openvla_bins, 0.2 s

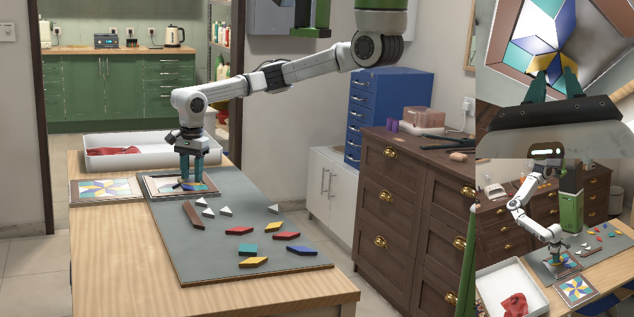R -139 53 1663, -2 96 28, -88 -15 45, 38. Base. Camera 565, 2 -96 -28

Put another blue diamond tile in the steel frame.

128 126 127 128 128 128 115 128 128 128
